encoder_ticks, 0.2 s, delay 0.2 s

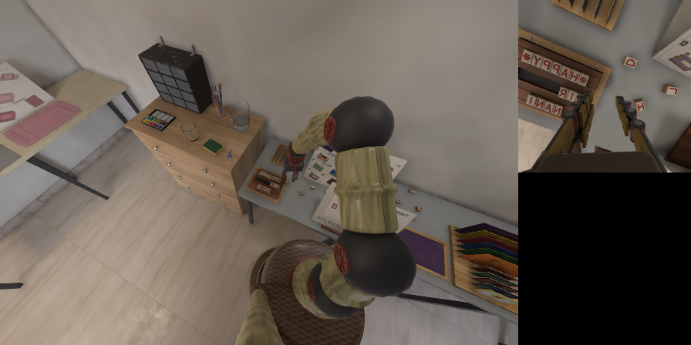R joints -10 15 40 97 0 28 4, 519 87 101, -1 0 -100, 12 -99 0, 38. Torso joints 285. Base. Camera 44 201 960, 50 6 -86, 12 -99 0
1934,2214,2506,3155,2045,2366,2088,38,285,0,0,2048

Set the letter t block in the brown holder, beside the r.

2011,2212,2514,3157,2025,2355,2496,38,285,0,0,2048
